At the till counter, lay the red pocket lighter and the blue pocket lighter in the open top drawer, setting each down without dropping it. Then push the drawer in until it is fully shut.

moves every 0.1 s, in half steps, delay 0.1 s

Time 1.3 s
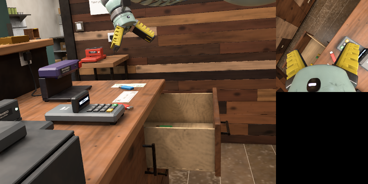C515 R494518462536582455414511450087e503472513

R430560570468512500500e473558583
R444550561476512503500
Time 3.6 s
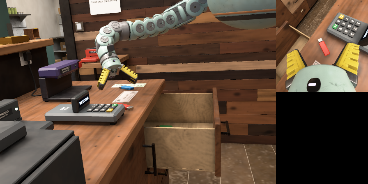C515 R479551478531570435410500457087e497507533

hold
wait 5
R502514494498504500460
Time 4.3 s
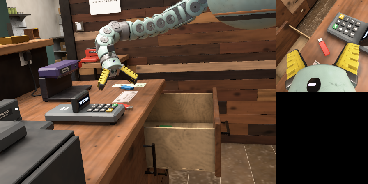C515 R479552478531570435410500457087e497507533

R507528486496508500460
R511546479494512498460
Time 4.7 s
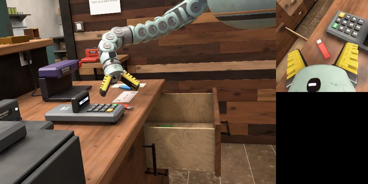C515 R480558475528567432407500462082e499511532

R507538484498506500500
R502526492
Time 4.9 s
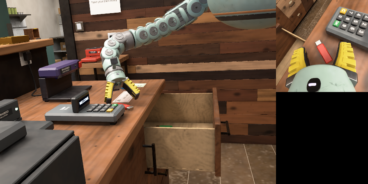C515 R481563473526567430406500465067e500514531

R500518494
hold
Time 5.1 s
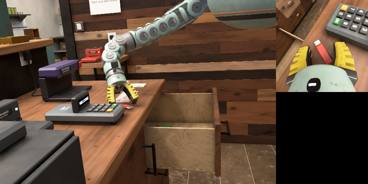C515 R482565472526567430406500465051e500515530

R498502498500502502500
hold
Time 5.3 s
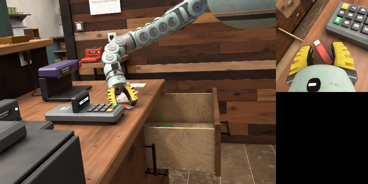C515 R482566472526567430406500466048e499515529

R500500500500500500460
R498500502500500500460
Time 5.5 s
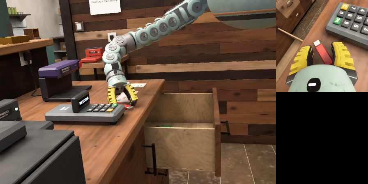C515 R482566472525567430406500466048e500515530

R498500500500500500460
hold
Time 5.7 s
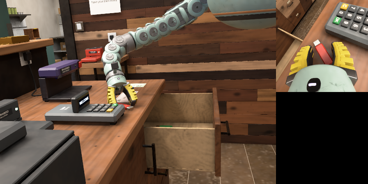C515 R481566472525567430406500466048e500515530

R500500498500500500460
R500500500500500500461
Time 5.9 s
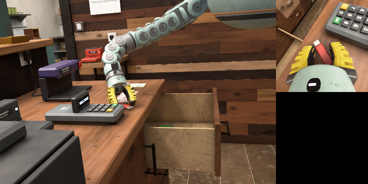C515 R481566472525567430406500466035e500515529

hold
hold
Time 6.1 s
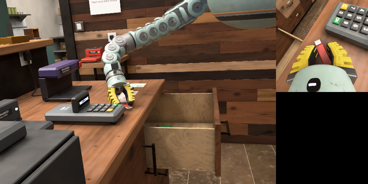C515 R481566472525567430406500466025e500515530

hold
hold
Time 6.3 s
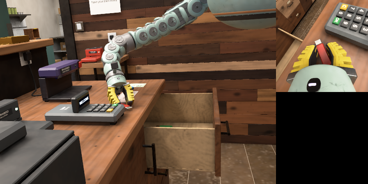C515 R481566472525567430406500466023e499514530

hold
hold
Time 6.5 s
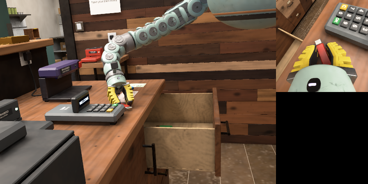C515 R481566472525567430406500466022e499514530

R504492498496504500500
R504480496492506498500e517518513
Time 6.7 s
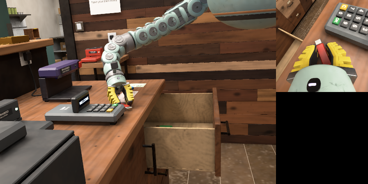C515 R481566472525567430406500466022e499514530

R504462494486512495500
R506454492482514495500
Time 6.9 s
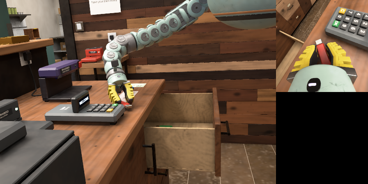C515 R482563471524564427405500468021e501516531

R520466495486518495500
R533486492492520498500e579542478
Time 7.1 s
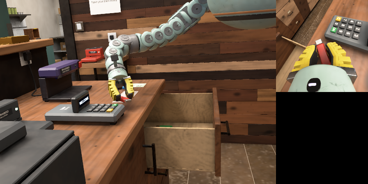C515 R482558470520559422403499474021e505519532

R539498488496522498500
R539500490496522498500
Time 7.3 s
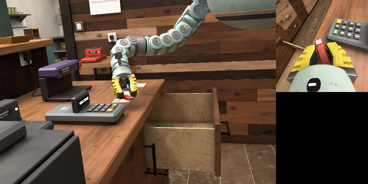C515 R486557470515557419402499481021e513524530

R541504490500522500500
R547508491500522500500
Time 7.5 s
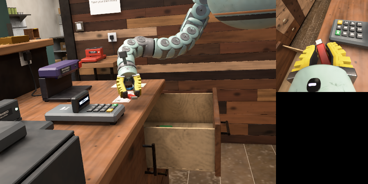C515 R490557469508556418401499490021e522527525

R549508487500524500500e595508455
R559510485500530498500e609504454
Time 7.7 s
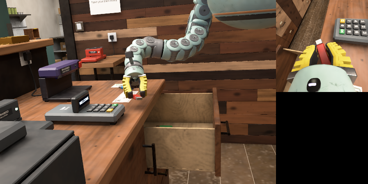C515 R494557468501557418400499498021e531530521

R569512484502534498500e623502459
R575520488502534498500e627508477
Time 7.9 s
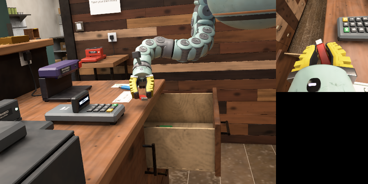C515 R500558467493556418400500509021e541530516

R574530496502530500500e616518497
R567554512506520500500e595528515
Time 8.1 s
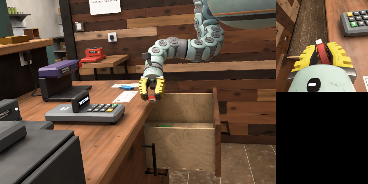C515 R508560466483557420402500521021e554530513

R563576524508508500500e573534526
R558586533508500498500e554536531
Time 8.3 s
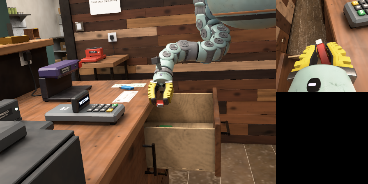C515 R515566468479559422403500526021e564533515

R556588537506498498500e548538535
R558592539508498498500e546538535
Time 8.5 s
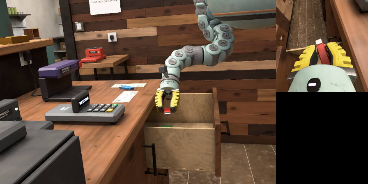C515 R520575471479561424403500526021e570537518

R558592537508500498500e546536535
R558592537508498498500
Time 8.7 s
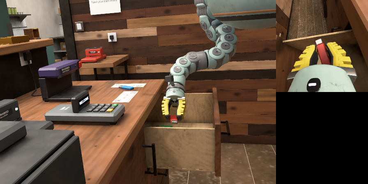C515 R526585475480563425403500525021e574541521

R552586537508498498500
R544570531506498498500
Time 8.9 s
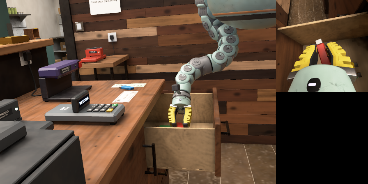C515 R532594479481565426403500525021e579545525

R529546522504500500500
R513522511
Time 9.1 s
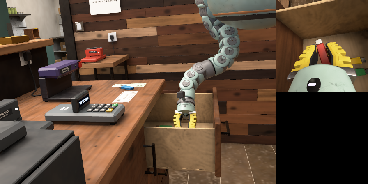C515 R536600481481566427403500525021e581548528

R506508502
hold
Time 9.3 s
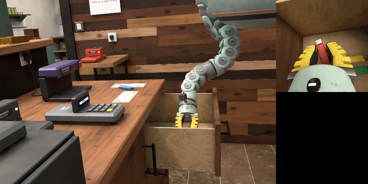C515 R538602482482566428403500524021e583549529

hold
R498514500
R498530500
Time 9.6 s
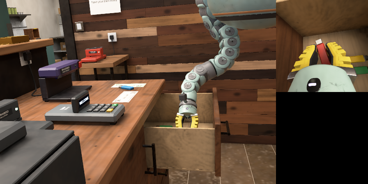C515 R538602482482567428403500524021e583549529

R496548500
R498558500
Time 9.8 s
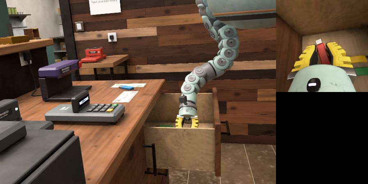C515 R538605482482566428403500524021e581550530

R498556502502500500500
R500546504
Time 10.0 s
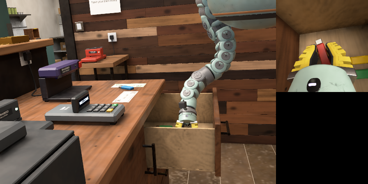C515 R537611482482566427403500524021e579553531

R500530502
R502522502
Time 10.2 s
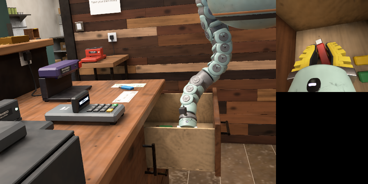C515 R537616482481567428403500525021e576556532

R502516502
R498512502
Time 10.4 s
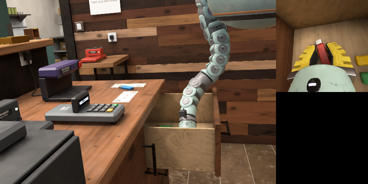C515 R537619482482567428403500524021e575556533

R498506500502500500500
hold
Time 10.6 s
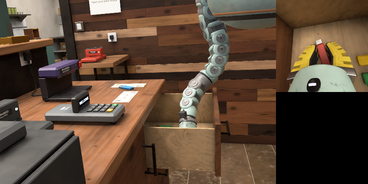C515 R537619482482567428403500524021e574557533

hold
R500504500500500500526
